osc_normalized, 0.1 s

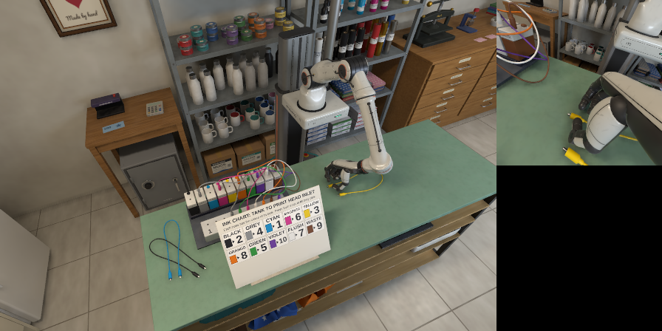R 545 -154 853, 2 -37 -93, -100 -2 -1, 10, tips 24 44 155, 25 89 156, 9 62 106, -14 57 93, -30 56 85. Base. Camera 1247 -791 1960, -66 20 -73, 36 93 -7

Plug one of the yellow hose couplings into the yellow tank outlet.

[0.009, 0.002, -0.004, 0.000, 0.000, 0.000, 0.85, 0.000, 0.000, 0.000, 0.000, 0.000, 0.000, 0.000, 0.000, 0.000, 0.000, 0.000, 0.000, 0.000, 0.000, 0.000, 0.000, 0.000, 0.000]
